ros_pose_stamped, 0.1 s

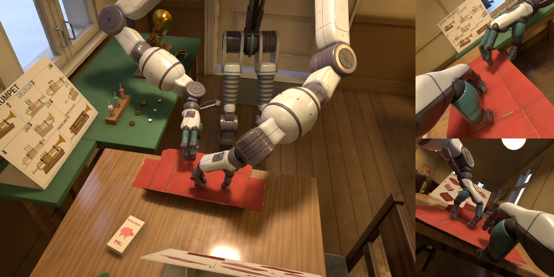R 551 -288 775, 63 -1 -78, 76 -21 61, 53, tips 21 20 153, 30 93 154, 6 93 154. L 675 -218 762, 0 0 -100, 23 97 0, 51, tips 21 -22 153, 30 -93 155, 6 -94 154. Camera 1324 -274 1591, -72 4 -69, 4 100 1
right_pose: {position: {x: 0.5511, y: -0.2877, z: 0.7748}, orientation: {x: 0.735, y: 0.591, z: 0.256, w: 0.212}}
right_gripper: {position: 0.0528}
right_thumb: {thumb_x: 0.0210, thumb_y: 0.0198, thumb_z: 0.1533}
right_index: {index_x: 0.0301, index_y: 0.0931, index_z: 0.1542}
right_middle: {middle_x: 0.0060, middle_y: 0.0930, middle_z: 0.1543}
left_pose: {position: {x: 0.6749, y: -0.2182, z: 0.7621}, orientation: {x: 0.115, y: 0.993, z: 0.000, w: 0.000}}
left_gripper: {position: 0.0508}
left_thumb: {thumb_x: 0.0213, thumb_y: -0.0222, thumb_z: 0.1532}
left_index: {index_x: 0.0299, index_y: -0.0931, index_z: 0.1546}
left_middle: {middle_x: 0.0062, middle_y: -0.0938, middle_z: 0.1542}

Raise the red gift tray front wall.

right_pose: {position: {x: 0.5626, y: -0.2915, z: 0.7927}, orientation: {x: 0.735, y: 0.592, z: 0.255, w: 0.211}}
right_gripper: {position: 0.0382}
right_thumb: {thumb_x: 0.0218, thumb_y: 0.0235, thumb_z: 0.1533}
right_index: {index_x: 0.0300, index_y: 0.0926, index_z: 0.1542}
right_middle: {middle_x: 0.0060, middle_y: 0.0929, middle_z: 0.1543}
left_pose: {position: {x: 0.6751, y: -0.2175, z: 0.7497}, orientation: {x: 0.113, y: 0.994, z: 0.007, w: 0.003}}
left_gripper: {position: 0.0588}
left_thumb: {thumb_x: 0.0206, thumb_y: -0.0195, thumb_z: 0.1538}
left_index: {index_x: 0.0298, index_y: -0.1029, index_z: 0.1555}
left_middle: {middle_x: 0.0063, middle_y: -0.0939, middle_z: 0.1542}
